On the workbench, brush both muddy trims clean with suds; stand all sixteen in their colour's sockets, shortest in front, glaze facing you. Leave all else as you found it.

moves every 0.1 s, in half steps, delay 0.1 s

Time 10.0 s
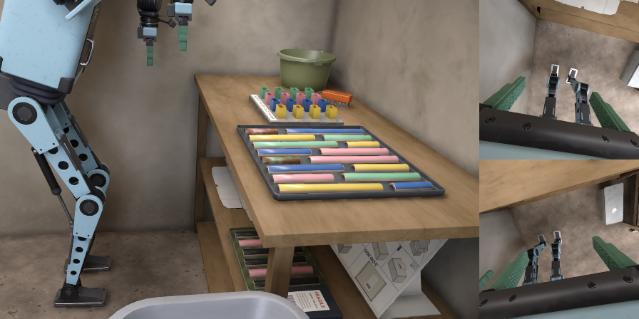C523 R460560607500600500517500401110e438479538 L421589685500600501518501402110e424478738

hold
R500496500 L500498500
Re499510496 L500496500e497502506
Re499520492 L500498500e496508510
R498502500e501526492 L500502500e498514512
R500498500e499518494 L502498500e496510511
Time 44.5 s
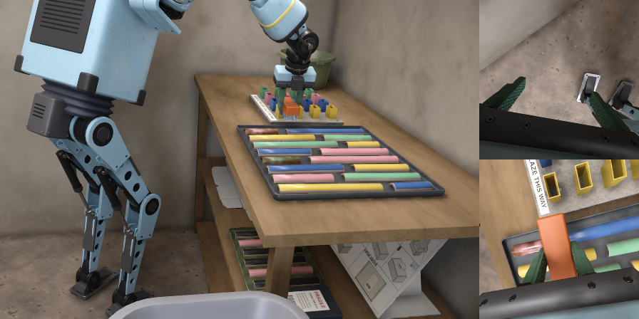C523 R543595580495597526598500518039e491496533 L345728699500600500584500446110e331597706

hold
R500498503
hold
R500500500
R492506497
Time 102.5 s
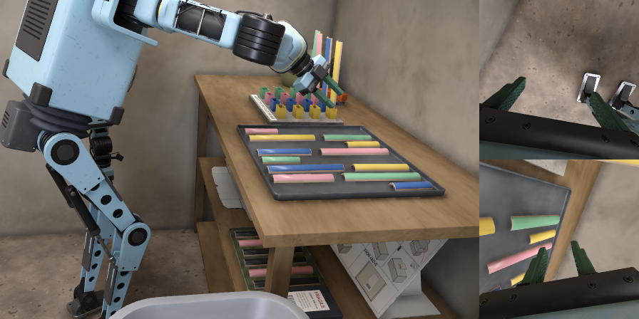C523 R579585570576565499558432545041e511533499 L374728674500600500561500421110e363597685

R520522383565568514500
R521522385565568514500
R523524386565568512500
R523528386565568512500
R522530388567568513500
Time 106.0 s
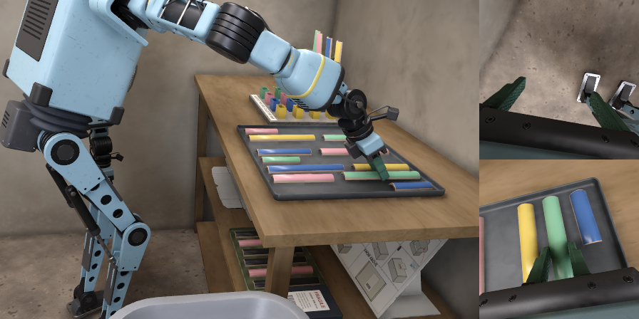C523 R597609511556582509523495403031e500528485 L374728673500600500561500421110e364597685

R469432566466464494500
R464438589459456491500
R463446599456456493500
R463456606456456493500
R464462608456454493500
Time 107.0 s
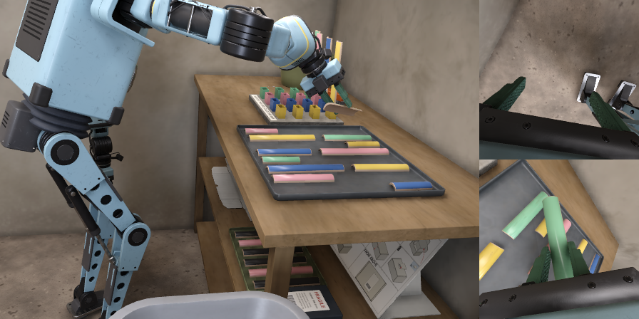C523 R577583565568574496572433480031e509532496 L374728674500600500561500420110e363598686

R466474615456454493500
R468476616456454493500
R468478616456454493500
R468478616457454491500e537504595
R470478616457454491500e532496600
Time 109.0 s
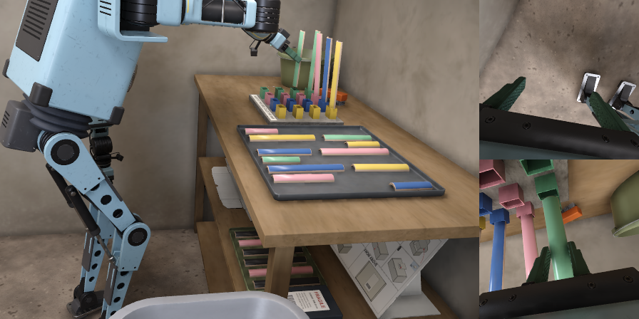C523 R557573669580558518478500598031e518529582 L374728674500600500561500421110e364597685

hold
R504502499500502500500
R506504500
R504510501
R500518500
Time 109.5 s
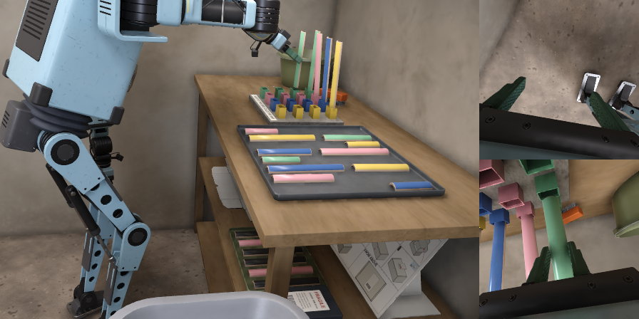C523 R558574669580558517479501598031e518530583 L374728674500600500561500421110e364597685

R498528499
R500536500
R500540500
R500540500
R500524500
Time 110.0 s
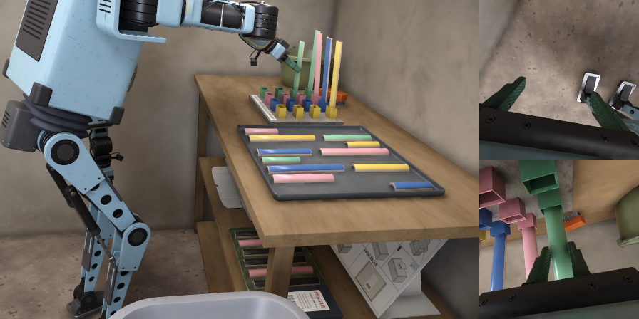C523 R558584669580558517479501598031e517535584 L374728674500600500561500421110e364597685

hold
hold
R500502500500502500510
hold
hold
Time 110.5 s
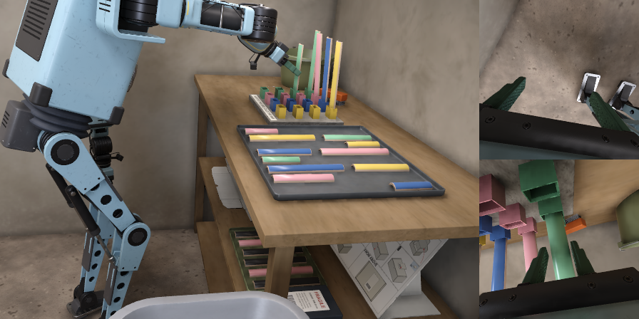C523 R558585669580557517479500598041e516536584 L374728674500600500561500421110e364597685

hold
R485494495
R457486489
R456486459512512502500
R482494415532534506500
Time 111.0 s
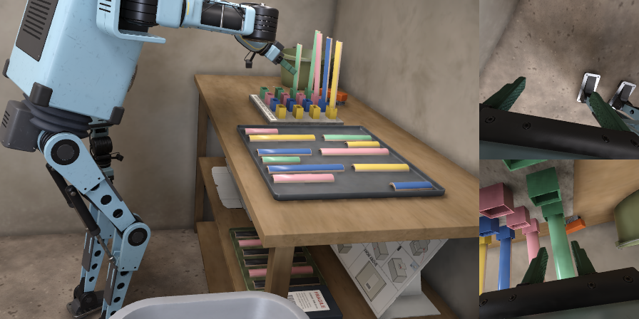C523 R551583665581557516483497598041e518535581 L374728674500600500561500421110e364597685

R509504383547550510500e530518409
R524510376555556511500e527522399
R528512375557560511500
R528516375557562511500
R532512378558562510500
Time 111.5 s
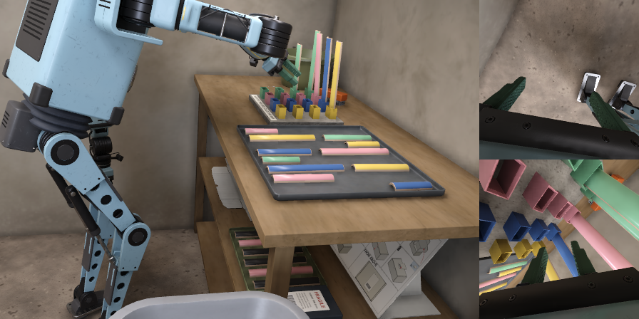C523 R557585632579561504534450579041e524542553 L374728674500600500561500421110e363597686

R532518378557562511500
R533518380559562512500
R532518382562564511500e483506394
R532518384562564511500e476498394
R532520384561564513500e471492397
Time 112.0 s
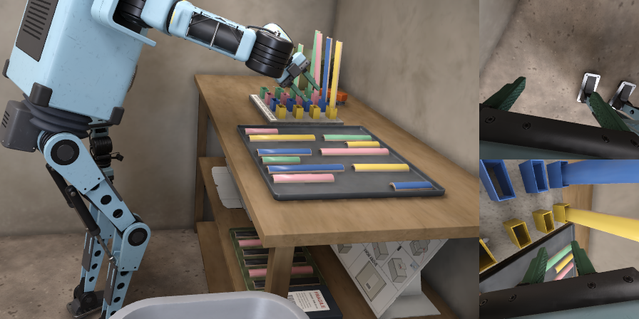C523 R566590599571570497570429509041e520546523 L374728674500600500561500421110e363597685

R532522384561564513500e466484401
R533522387562562511500
R534524389562562511500
R534528389559562512500
R533530393559562512500
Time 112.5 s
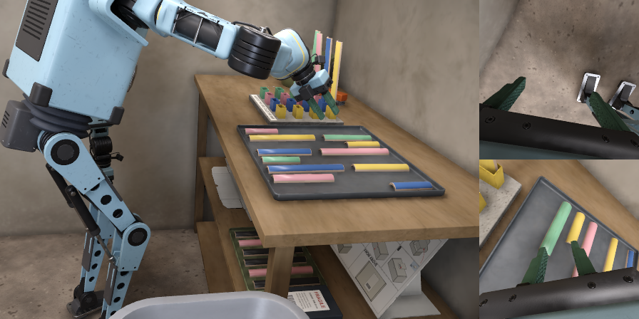C523 R575597568561579501559456432041e509539498 L374728674500600500561500421110e364597685

R534536397562562511500
R530538417556556509500
R520538450544544507500
R509530478527528506500
R502514492511512504500
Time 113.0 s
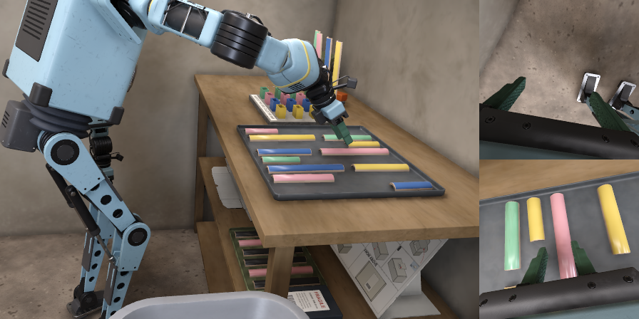C523 R582607549556582511521499402041e503533489 L374728674500600500561500421110e363597685

hold
hold
hold
R523504501
R542508500498498499500
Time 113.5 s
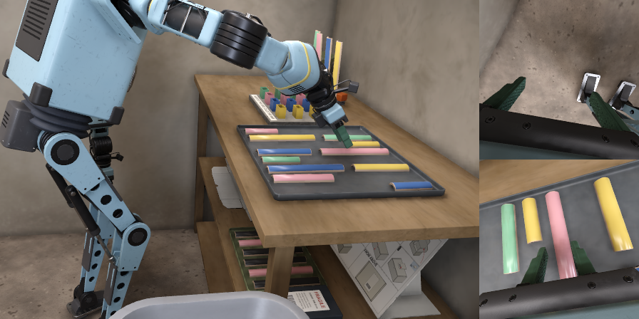C523 R583608549556582511520499402041e503534490 L374728674500600500561500421110e364597685

R537518503
R522522503
R510522501
R502520501
R500512500
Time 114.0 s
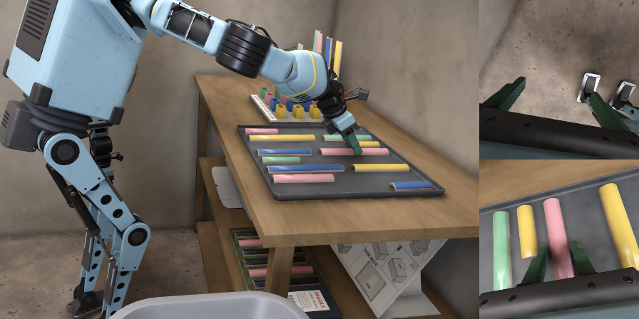C523 R589613550556582511521499402041e506539493 L374728674500600500561500421110e364597685

hold
hold
R500504500500500500460
hold
hold
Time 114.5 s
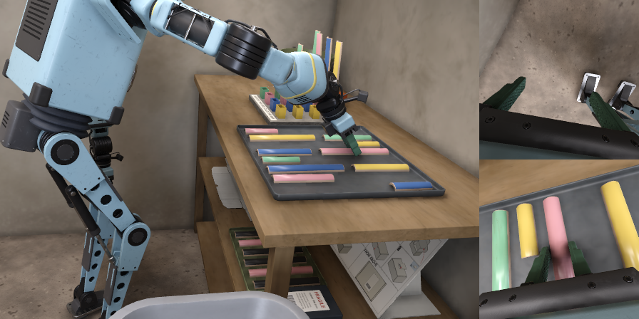C523 R589613550556582512521499402031e506539494 L374728674500600500561500421110e364597685

hold
R497486497494496498500
R490456499486488498500
R480426519472472496500
R460416546454452492500
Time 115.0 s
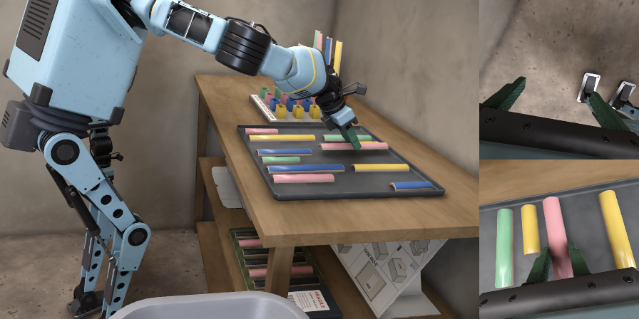C523 R587604551557582509532488406031e505536492 L374728674500600500561500421110e364597685

R450420568441440488500
R449430585435434488500e526502531
R451442596435432488500e536514551
R456448601435432488500
R457454604435434488500
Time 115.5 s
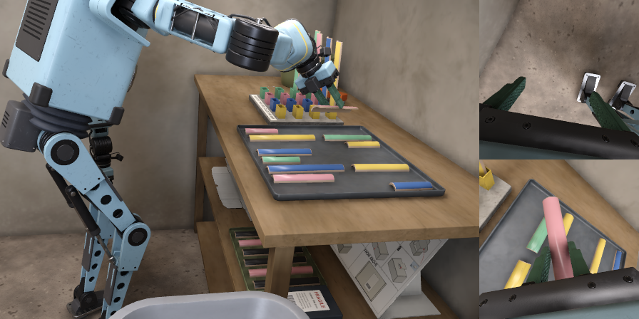C523 R573586574565576499570439463031e512538502 L374728674500600500561500421110e363597685

R458458608435432486500
R461462612435432486500
R463466612435432488500e537500597
R466470615435432488500e534490601
R470472618435432486500e527484603
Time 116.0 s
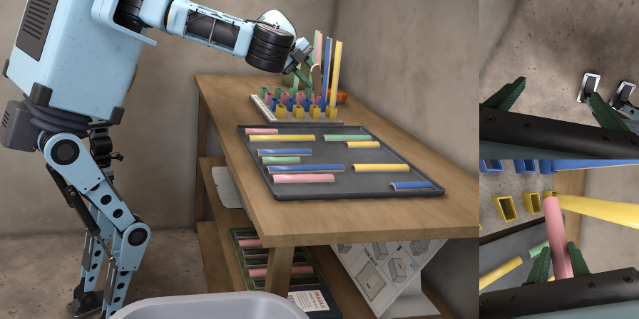C523 R563575605576565500557435550031e523540527 L374728674500600500561500421110e363597685

R475478620435432486500
R480478624437432487500
R486490626437434489500
R498496627438434489500
R512504609447442490500
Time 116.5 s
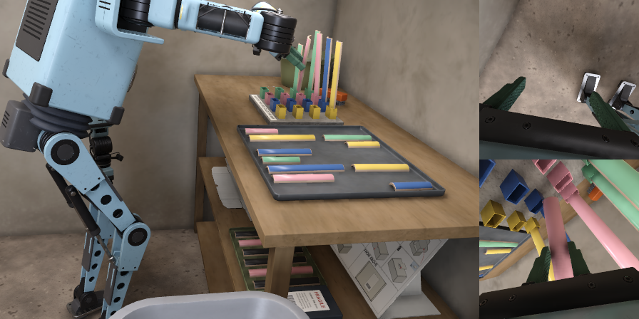C523 R558571639580558511501480598031e525534556 L374728674500600500561500421110e364597685

R522512578461456492500
R522514544476474495500e496486532
R512508516e498492512
R504502501500498500500
R501500498
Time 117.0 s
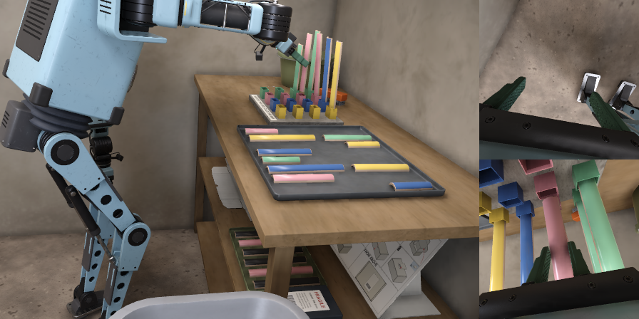C523 R562573651580557517479500598031e524531564 L374728674500600500561500421110e364597685

hold
hold
R501512498498500499500
R503524499
R502534501
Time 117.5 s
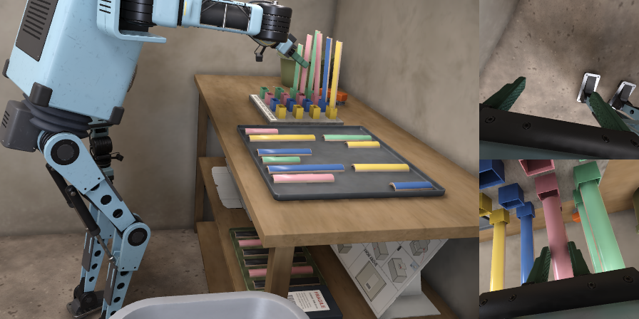C523 R562576651580557517479501598031e524533565 L374728674500600500561500421110e364597685

R500536500
R501542498
R500540500
R500524500
hold
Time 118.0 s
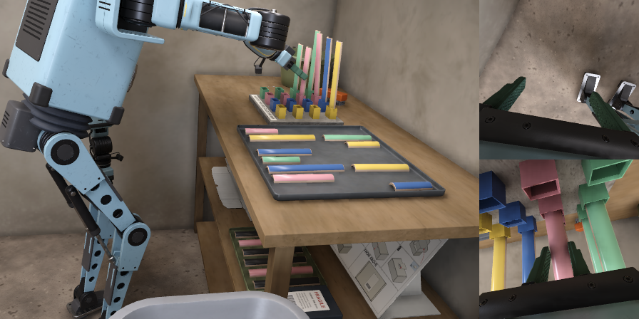C523 R562585651580557517479501598031e523537565 L374728674500600500561500421110e364597685

hold
R500502500500500500510
hold
hold
hold
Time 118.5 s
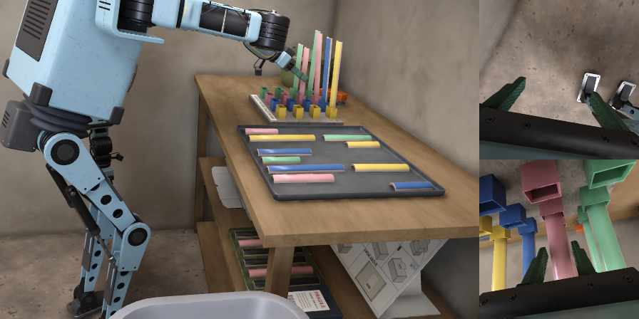C523 R562585651580557517479501598041e523538565 L374728674500600500561500421110e364597685

R484494497
R457486491
R447484461511514504500
R457490415533536508500
R473500385547550510500
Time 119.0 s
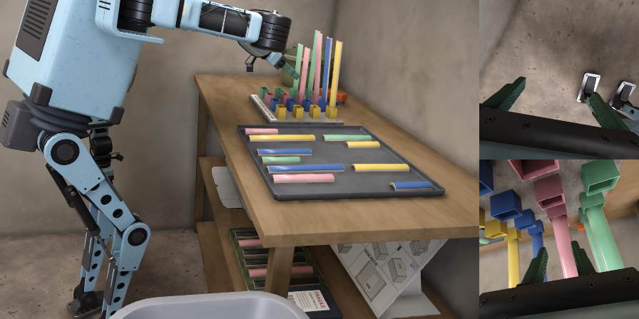C523 R552582642580558514491489599041e524539558 L374728674500600500561500421110e363597685

R485506372551554510500e502522400
R492506372551554510500e497516394
R494508372551554512500
R496510371551556512500
R498510372551556512500
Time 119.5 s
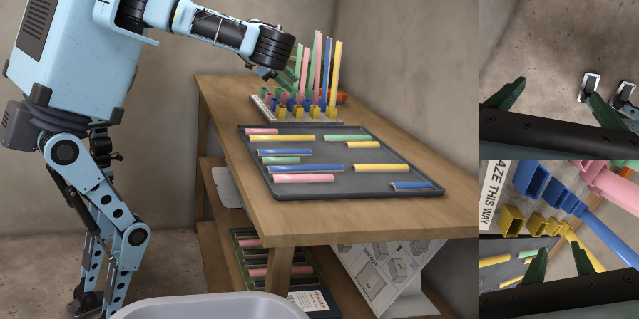C523 R550584607578563503540446574041e522544529 L374728674500600500561500421110e363598686

R497514374551556512500
R497514375553556510500
R496514377553556510500
R496514377553556512500
R498514378553556512500
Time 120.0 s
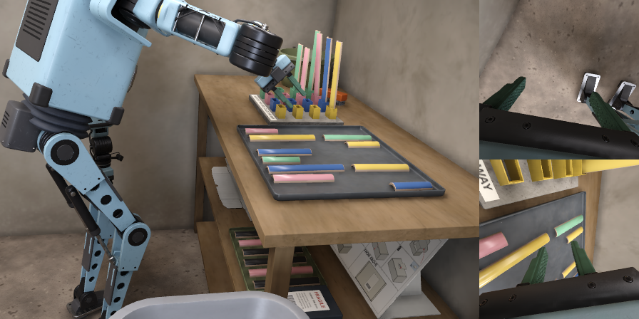C523 R549588572570572498571431510041e509537496 L374728674500600500561500421110e363598686

R498516380553556510500
R496518379555556511500
R495520381555554511500
R495522381553554510500e412426447
R494526383553554512500e413442456
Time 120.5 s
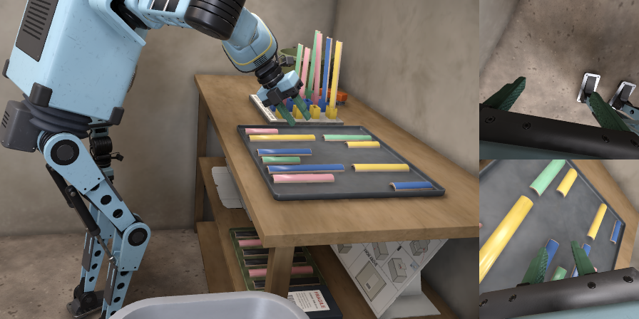C523 R548594539561579502565452441041e486514475 L374728674500600500561500421110e363597685

R491532386555554513500e420456467
R488540390553554510500
R484544411548550509500
R481546448539540508500
R484534478525526506500
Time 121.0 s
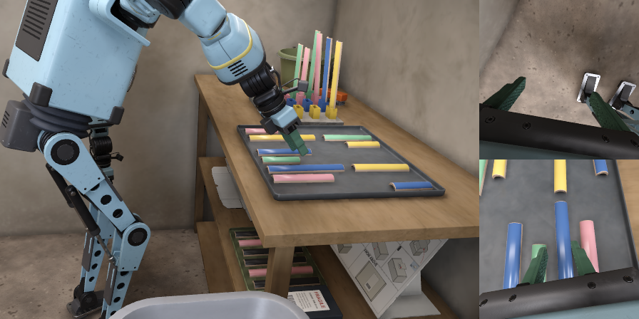C523 R544605514556582512529494405041e469509468 L374728674500600500561500421110e364597685

R492516493511510504500
R498504499502502501500
hold
hold
R522502505
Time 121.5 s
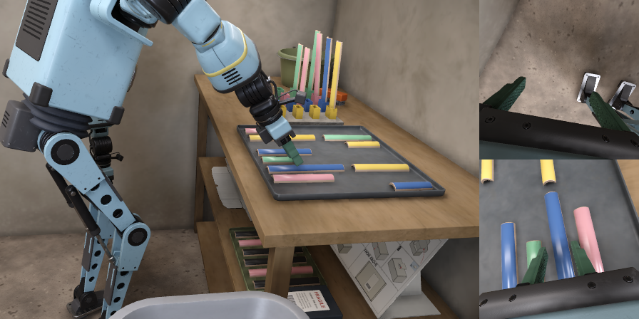C523 R543607513556582513525499403041e468510468 L374728674500600500561500421110e364597685

R541508509499502502500
R537518507
R522524505
R508522502
R502518501
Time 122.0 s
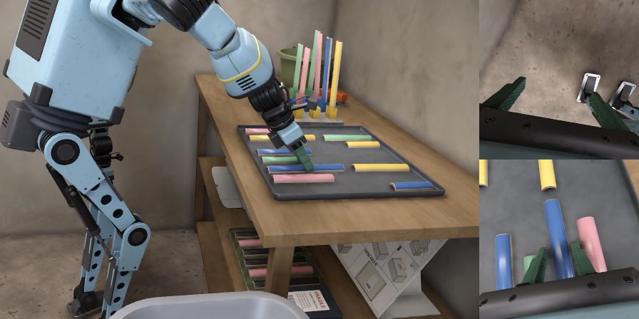C523 R550612514555583513524499403041e476514470 L374728674500600500561500421110e364597685

R502510501
R500506500
hold
hold
R500502500500500500460
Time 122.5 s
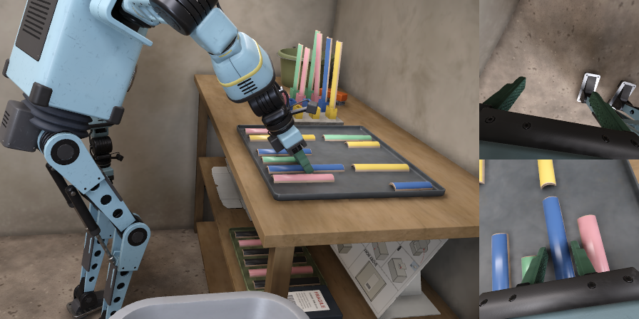C523 R551613514555582513524499403041e477514470 L374728674500600500561500421110e364597685

hold
hold
hold
R500486500496496501500
R500458506488488498500
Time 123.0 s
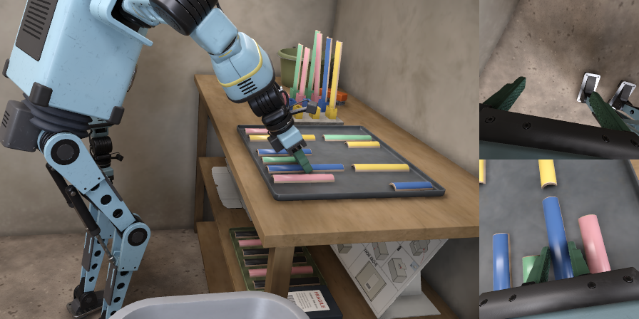C523 R551612515555583513525498403031e476514470 L374728674500600500561500421110e364597685

R503438530475474494500
R507430565457456491500e514488509
R509434591447446490500e535508515
R512442602445442489500e552524522
R514448605445442489500e564540530
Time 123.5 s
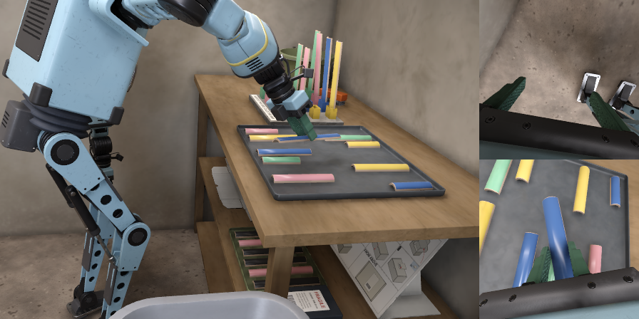C523 R553594533559581504559460429031e483512474 L374728674500600500561500421110e363597686

R513454607445442489500
R514456609443440487500
R516462612442440486500
R516462612443440487500
R515464614443440489500
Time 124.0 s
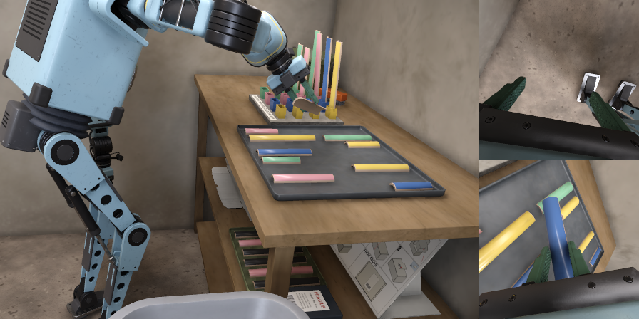C523 R556583563568573498573432500031e503530489 L374728674500600500561500421110e363597686

R515466614441440488500e568552597
R516468616442440486500e561536601
R516470616443440487500e553524600
R516474618443440489500e544516600
R515476620445440487500e538504600
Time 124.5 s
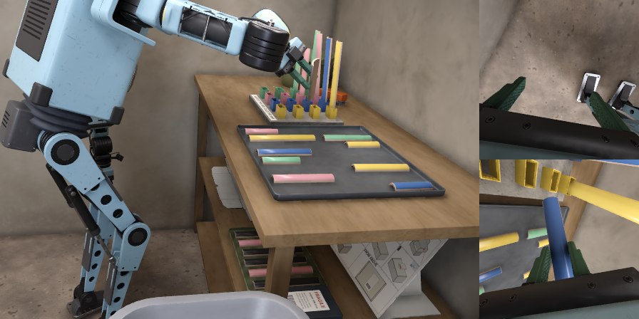C523 R560574596577564502544445571031e519540516 L374728673500600500561500421110e363598685

R515478620445440487500
R516488618445442489500
R516492618445442487500
R515504601451446489500
R513516571461456492500
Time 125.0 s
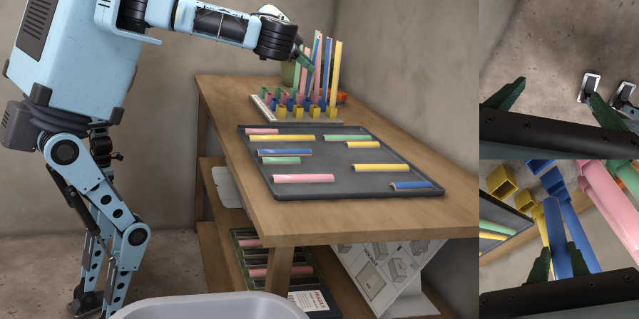C523 R565571627580558513491489599031e525537542 L374728674500600500561500421110e363598686

R508518540476472495500
R504510514490488499500
hold
hold
hold
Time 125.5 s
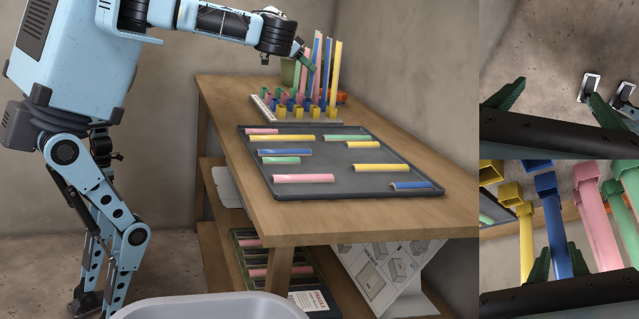C523 R566573633580558517479501598031e526537545 L374728674500600500561500421110e363598686

hold
R498512499501500498500
R498524499
R498534499501502498500
R500538500
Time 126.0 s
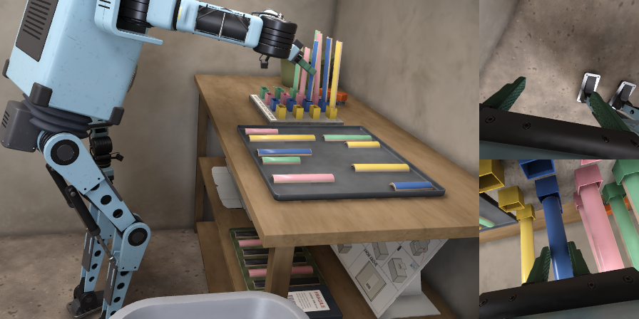C523 R565578633580557517479501598031e525539546 L374728674500600500561500421110e363598686

R500542500
R500538500e497510501
R500524500
hold
hold
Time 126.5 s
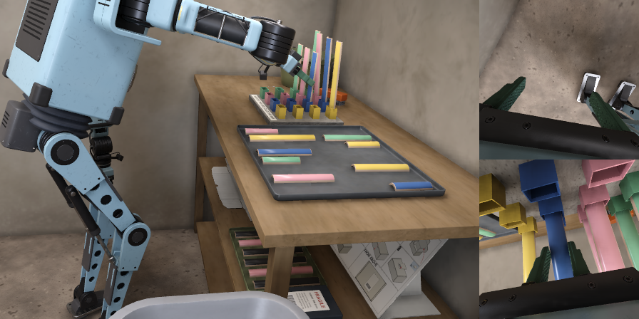C523 R565585632581557516480501598031e525541546 L374728674500600500561500421110e363597686

R500504500500498500510
hold
hold
R500498500
R483494495
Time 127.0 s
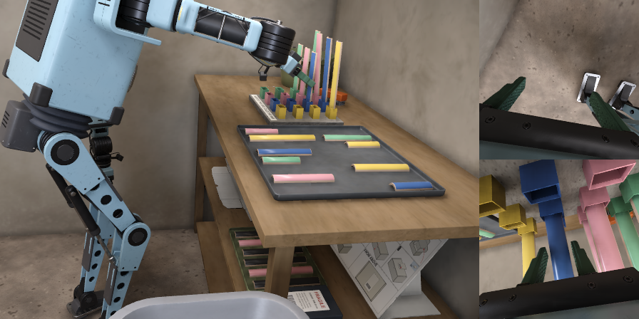C523 R565585633581557517479501598041e525542546 L374728674500600500561500421110e363598686

R454486486
R439484460511512504500
R447490421529532507500
R463500396547550510500
R477506392561564513500
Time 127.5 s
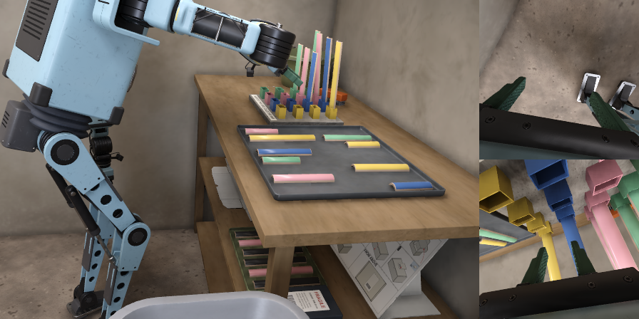C523 R553583617581558512500480598041e523544534 L374728674500600500561500421110e363597686

R484510397567570514500
R487512402567572514500
R485514405567572514500e474502427
R486516410567570514500e473492425
R485516414569570515500
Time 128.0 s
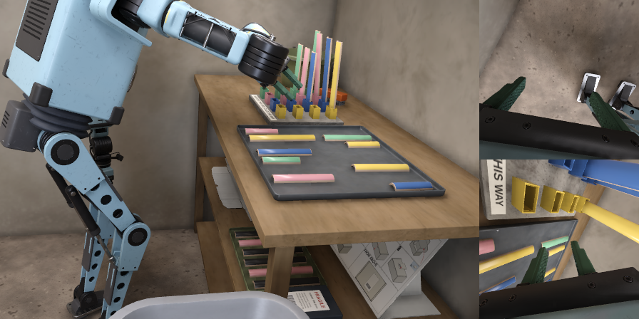C523 R549586590575566500559434547041e516546513 L374728674500600500561500421110e363597685

R484520417569570515500
R485520420567572513500
R482524423567572514500
R478528428569570515500
R476532436569570513500
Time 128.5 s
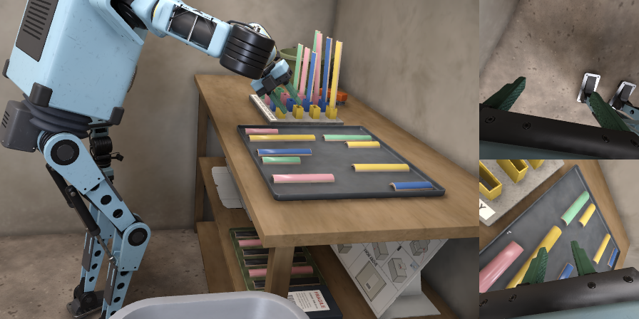C523 R544593568563578500570443456041e505537492 L374728674500600500561500421110e363598686

R469538451567570514500
R461548469567568514500
R459550491561560513500
R462544515547548510500
R471532525531534508500
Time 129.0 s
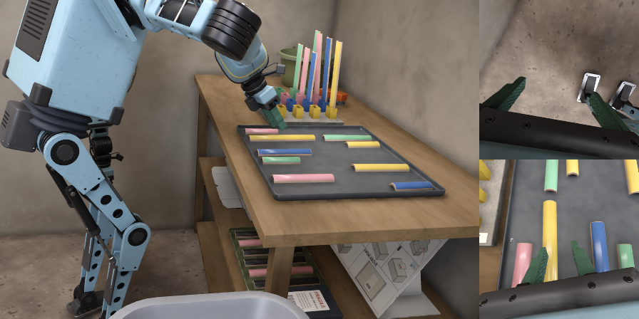C523 R534605563556582512531492405041e499529484 L374728674500600500561500421110e363598686

R487516515515516505500
R496504505
hold
hold
hold
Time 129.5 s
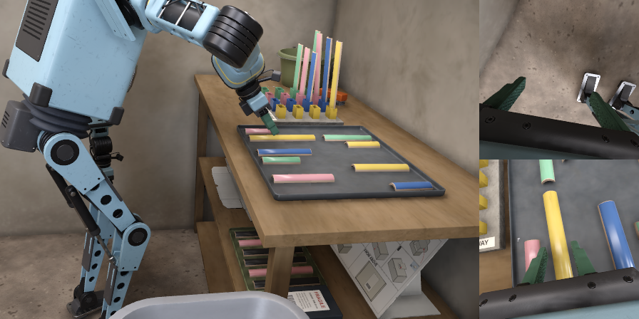C523 R532607565555582514525499403041e500531485 L374728674500600500561500421110e363598686

R524502505503502499500
R543506511
R539516510
R523524507502500501500
R510524503
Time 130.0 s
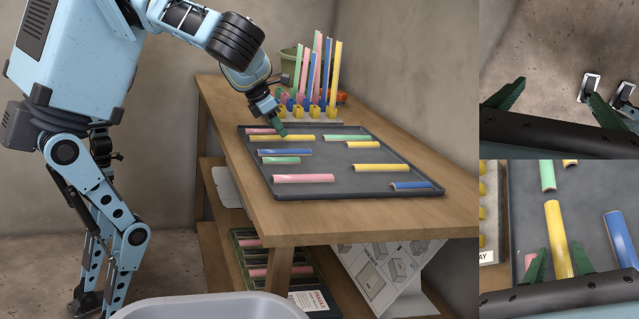C523 R540610567556582514524501403041e501535487 L374728674500600500561500421110e363598686

R502520501
R500512500
hold
hold
R501502498500500500460
